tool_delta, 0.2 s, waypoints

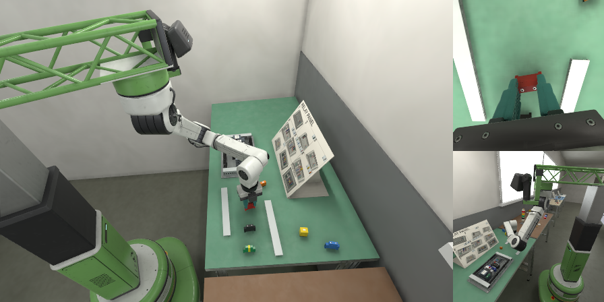R 31 829 544, 0 100 0, 96 0 27, 29. Base. Camera 877, -6 68 73, 100 9 0

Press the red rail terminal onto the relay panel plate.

R530504478500500503471
